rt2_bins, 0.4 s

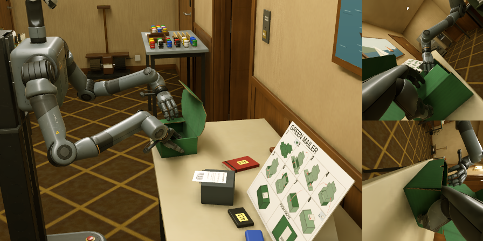R 588 -125 828, 70 5 -71, -8 100 -2, 4, tips 15 38 122, 25 58 123, 6 59 123, -14 59 121. L 563 103 888, 23 -42 -88, -8 89 -45, 57, tips 16 -11 124, 27 -85 125, 6 -83 125, -16 -83 121. Base. Camera 375 -1782 1605, 12 93 -36, 99 -14 -2

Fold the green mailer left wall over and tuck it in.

0 128 128 128 128 128 128 255 128 128 128 128 128 128 128 128 128 128 128 128 131 128 119 178 101 134 105 128 128 128 128 129 127 128 128 128 128 128 128 128 128 128
